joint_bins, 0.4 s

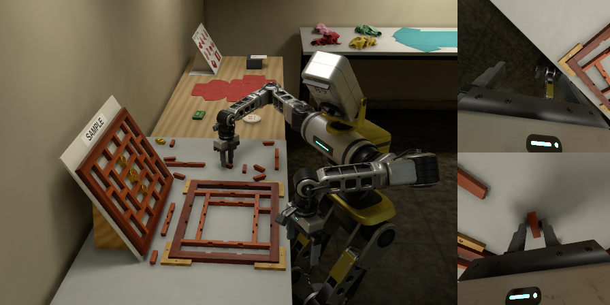R joints 90 99 -96 123 -93 85 93, 293 -418 23, 0 0 -100, -93 -36 0, 32. L joints -26 125 30 100 121 -83 26, 412 351 179, 0 0 -100, 0 -100 0, 110. Torso joints 345. Base. Camera 1000 1195 1028, -36 -80 -48, -91 42 -2

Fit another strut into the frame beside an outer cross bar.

126 127 127 127 127 125 128 0 128 128 128 128 128 128 128 255 128 128 128 128
